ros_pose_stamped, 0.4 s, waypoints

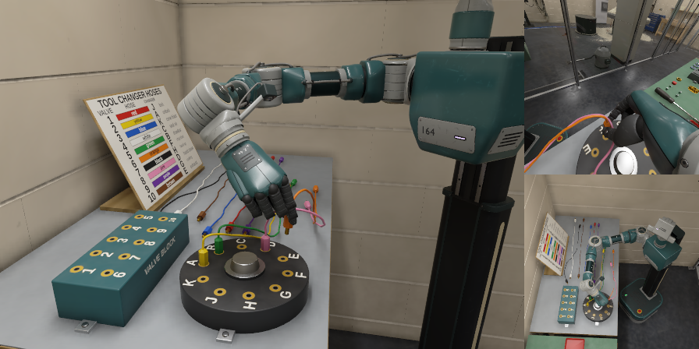R 511 41 149, -45 2 -89, 7 100 -1, 2, tips 16 34 125, 16 58 126, 7 45 63, -10 43 56, -21 42 51. Base. Camera 809 504 404, -45 -83 -32, -88 47 1
pose: {position: {x: 0.5113, y: 0.0408, z: 0.1488}, orientation: {x: -0.037, y: -0.972, z: -0.004, w: 0.232}}
gripper: {position: 0.0022}
thumb: {thumb_x: 0.0161, thumb_y: 0.0341, thumb_z: 0.1247}
index: {index_x: 0.0164, index_y: 0.0580, index_z: 0.1262}
middle: {middle_x: 0.0068, middle_y: 0.0447, middle_z: 0.0630}
ring: {ring_x: -0.0099, ring_y: 0.0431, ring_z: 0.0557}
little: {little_x: -0.0214, little_y: 0.0415, little_z: 0.0511}
base: {forward: 0.0000, left: 0.0000, turn_left: 0.000}

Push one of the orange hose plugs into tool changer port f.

pose: {position: {x: 0.5139, y: 0.0477, z: 0.0935}, orientation: {x: -0.085, y: -0.950, z: -0.026, w: 0.299}}
gripper: {position: 0.0000}
thumb: {thumb_x: 0.0161, thumb_y: 0.0491, thumb_z: 0.1197}
index: {index_x: 0.0184, index_y: 0.0420, index_z: 0.1202}
middle: {middle_x: 0.0068, middle_y: 0.0457, middle_z: 0.0619}
ring: {ring_x: -0.0100, ring_y: 0.0434, ring_z: 0.0554}
little: {little_x: -0.0214, little_y: 0.0415, little_z: 0.0501}
base: {forward: -0.0001, left: 0.0000, turn_left: 0.000}
